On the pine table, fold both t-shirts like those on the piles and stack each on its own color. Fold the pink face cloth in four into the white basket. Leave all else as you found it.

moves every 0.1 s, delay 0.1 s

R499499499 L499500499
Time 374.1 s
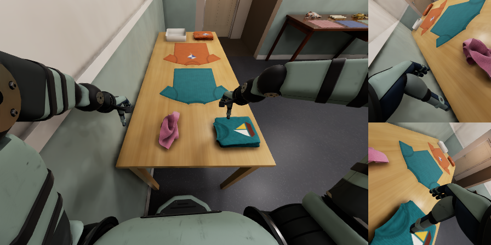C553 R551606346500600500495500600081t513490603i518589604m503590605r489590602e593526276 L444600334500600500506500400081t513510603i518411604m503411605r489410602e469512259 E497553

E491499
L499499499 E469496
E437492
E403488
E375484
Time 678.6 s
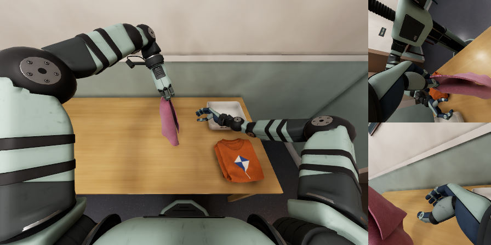C553 R524634360406535497496500600034t512516604i518563605m503562605r489563602e600574294 L486585345520597513465494594000t517465606i517454607m506458606r490462602e444534294 E500552

hold
hold
hold
hold
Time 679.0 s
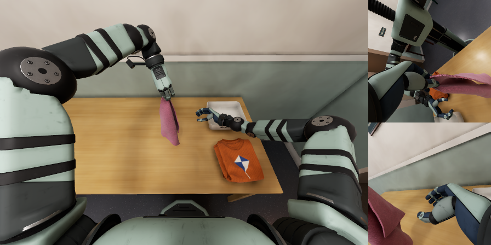C553 R524634360406535497496500600034t512516604i518563605m503562605r489563602e600574294 L486585345520597513465494594000t517465606i517454607m506458606r490462602e444534294 E500552

hold
hold
hold
hold
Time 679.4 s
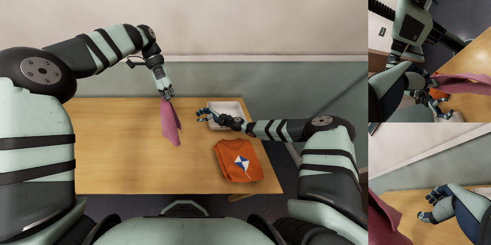C553 R524634360406535497496500600034t512516604i518563605m503562605r489563602e600574294 L486585345520597513465494594000t517465606i517454607m506458606r490462602e444534294 E500552

hold
hold
hold
hold
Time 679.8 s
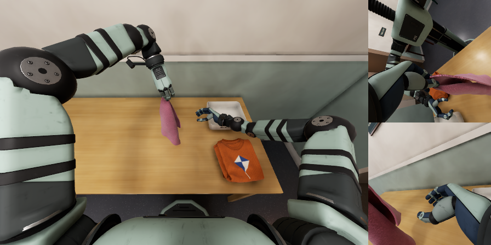C553 R524634360406535497496500600034t512516604i518563605m503562605r489563602e600574294 L486585345520597513465494594000t517465606i517454607m506458606r490462602e444534294 E500552

hold
hold
hold
hold
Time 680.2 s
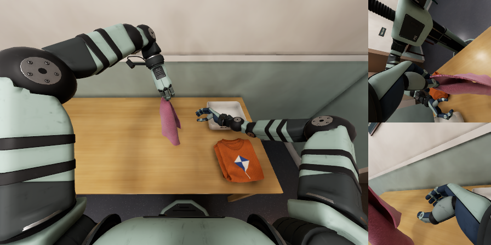C553 R524634360406535497496500600034t512516604i518563605m503562605r489563602e600574294 L486585345520597513465494594000t517465606i517454607m506458606r490462602e444534294 E500552

hold
hold
hold
hold
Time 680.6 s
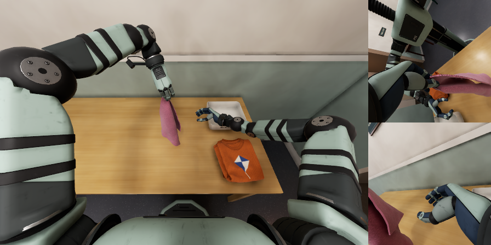C553 R524634360406535497496500600034t512516604i518563605m503562605r489563602e600574294 L486585345520597513465494594000t517465606i517454607m506458606r490462602e444534294 E500552

hold
hold
hold
hold
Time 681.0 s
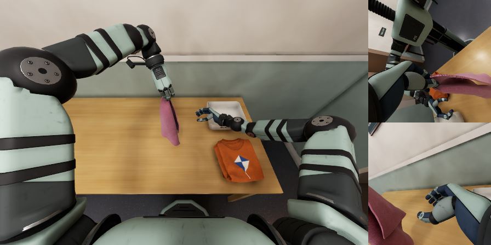C553 R524634360406535497496500600034t512516604i518563605m503562605r489563602e600574294 L486585345520597513465494594000t517465606i517454607m506458606r490462602e444534294 E500552

hold
hold
hold
hold
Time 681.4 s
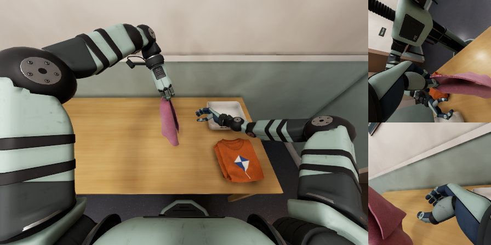C553 R524634360406535497496500600034t512516604i518563605m503562605r489563602e600574294 L486585345520597513465494594000t517465606i517454607m506458606r490462602e444534294 E500552

hold
hold
hold
hold
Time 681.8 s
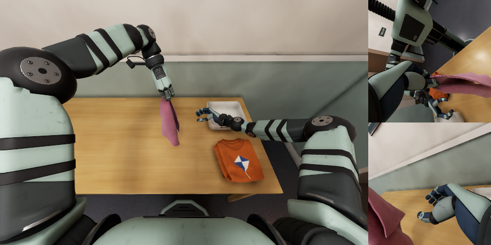C553 R524634360406535497496500600034t512516604i518563605m503562605r489563602e600574294 L486585345520597513465494594000t517465606i517454607m506458606r490462602e444534294 E500552

hold
hold
hold
hold
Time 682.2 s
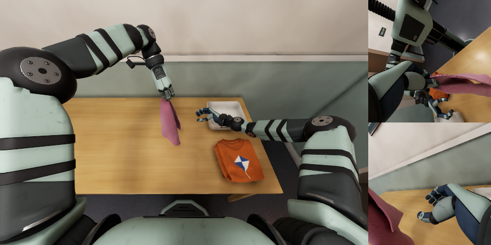C553 R524634360406535497496500600034t512516604i518563605m503562605r489563602e600574294 L486585345520597513465494594000t517465606i517454607m506458606r490462602e444534294 E500552

hold
hold
hold
hold
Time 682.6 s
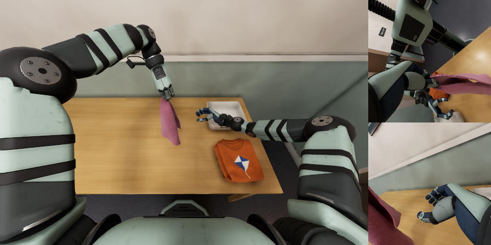C553 R524634360406535497496500600034t512516604i518563605m503562605r489563602e600574294 L486585345520597513465494594000t517465606i517454607m506458606r490462602e444534294 E500552

hold
hold
hold
hold
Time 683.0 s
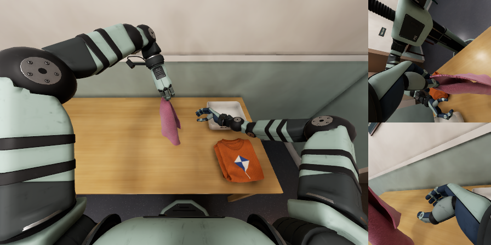C553 R524634360406535497496500600034t512516604i518563605m503562605r489563602e600574294 L486585345520597513465494594000t517465606i517454607m506458606r490462602e444534294 E500552

hold
hold
hold
hold
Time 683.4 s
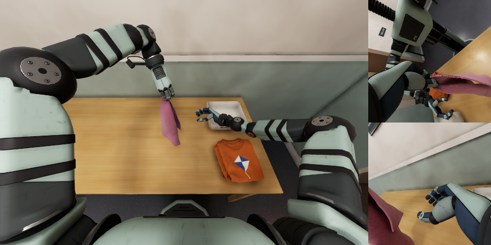C553 R524634360406535497496500600034t512516604i518563605m503562605r489563602e600574294 L486585345520597513465494594000t517465606i517454607m506458606r490462602e444534294 E500552

hold
hold
hold
hold
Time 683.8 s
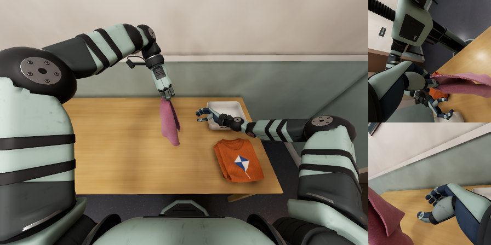C553 R524634360406535497496500600034t512516604i518563605m503562605r489563602e600574294 L486585345520597513465494594000t517465606i517454607m506458606r490462602e444534294 E500552

hold
hold
hold
R498498497500502500500
R496498494500505500500
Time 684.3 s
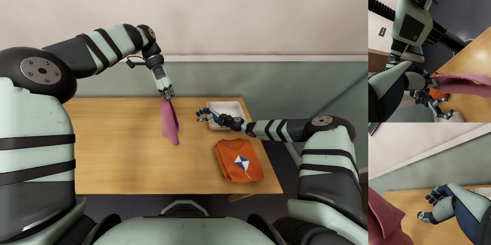C553 R524634360406535497497500600034t512516604i518563605m503562605r489563602e601574294 L486585345520597513465494594000t517465606i517454607m506458606r490462602e444534294 E500552

R493497491500508500500
R491497489500511499500
R490497487499513499500
R489497485499514499500
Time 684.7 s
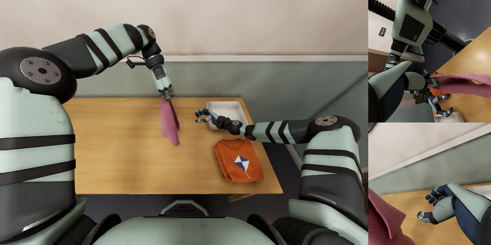C553 R520633356407535511512501599034t512516604i518563605m503562605r489563602e602572293 L486585345520597513465494594000t517465606i517454607m506458606r490462602e444534294 E500552

R488496485500514499500
R488496486500514498500
R488497486499514499500
R488497485499514499500
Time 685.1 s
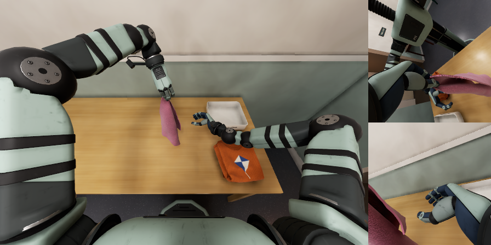C553 R517632352411537527530501596034t512516604i518563605m503562605r489563602e600572295 L486585345520597513465494594000t517465606i517454607m506458606r490462602e444534294 E500552

R488497485499514499500
R488496486500514499500
R488497486500515499500
R488497485500515498500
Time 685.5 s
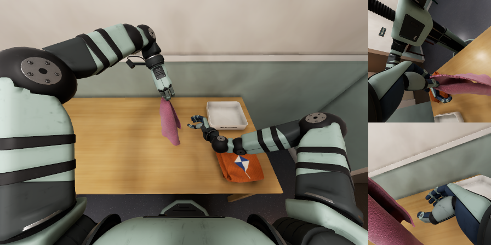C553 R512631347419539544548501588034t512516604i518563605m503562605r489563602e593575299 L486585345520597513465494594000t517465606i517454607m506458606r490462602e444534294 E500552

R487497485499515498500
R487498485499514499500
R489498486500513499500e450488516
R490498486500512499500e458494511
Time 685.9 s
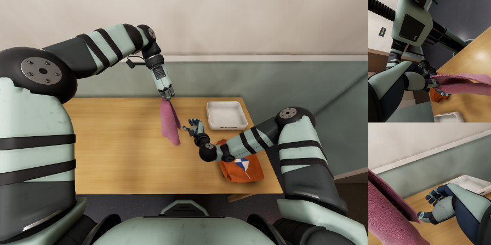C553 R508630342431541559565501576034t512516604i518563605m503562605r489563602e574572307 L486585345520597513465494594000t517465606i517454607m506458606r490462602e444534294 E500552

R492499489499510499500e475505505
R495498492500507500500e487506504
R499499496500504500500e494505501
Re499504500
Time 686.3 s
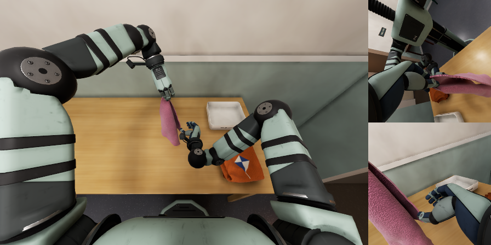C553 R505629339439542567574500567034t512516604i518563605m503562605r489563602e567572308 L486585345520597513465494594000t517465606i517454607m506458606r490462602e445534294 E500552

hold
hold
R500499498
hold
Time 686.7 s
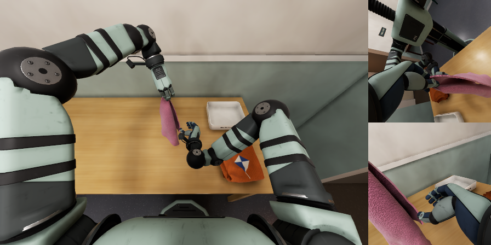C553 R505629339439542567574500567034t512516604i518563605m503562605r489563602e566572308 L486585345520597513465494594000t517465606i517454607m506458606r490462602e445534294 E500552

hold
hold
hold
hold
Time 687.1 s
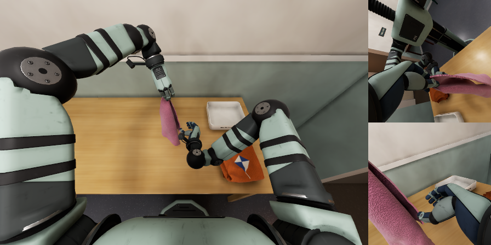C553 R505629339439542567574500567034t512516604i518563605m503562605r489563602e566572308 L486585345520597513465494594000t517465606i517454607m506458606r490462602e445534294 E500552

hold
hold
hold
hold
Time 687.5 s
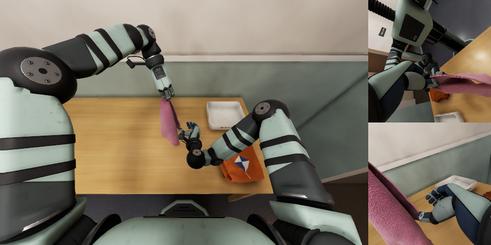C553 R505629339439542567574500567034t512516604i518563605m503562605r489563602e566572308 L486585345520597513465494594000t517465606i517454607m506458606r490462602e445534294 E500552

hold
hold
hold
hold
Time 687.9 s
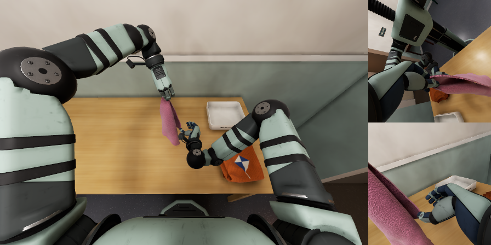C553 R505629339439542567574500567034t512516604i518563605m503562605r489563602e566572308 L486585345520597513465494594000t517465606i517454607m506458606r490462602e445534294 E500552

hold
hold
hold
hold
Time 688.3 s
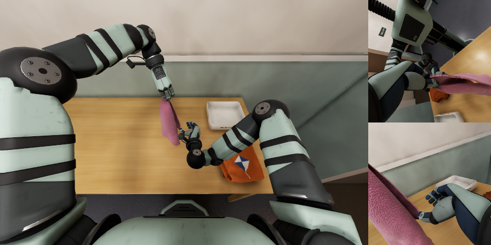C553 R505629339439542567574500567034t512516604i518563605m503562605r489563602e566572308 L486585345520597513465494594000t517465606i517454607m506458606r490462602e445534294 E500552

hold
hold
hold
hold
